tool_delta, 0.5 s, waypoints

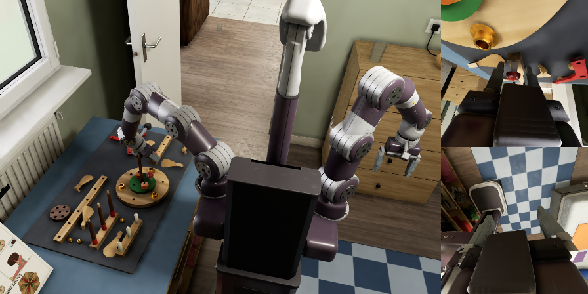R 632 854 922, 0 100 0, 98 0 -21, 94. L -246 1112 1231, 33 85 41, -78 0 62, 44. Base. Camera 1166, 3 65 76, 100 -5 0

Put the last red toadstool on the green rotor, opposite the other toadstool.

R501500500500500500500 L499500499499500500476 B499500500
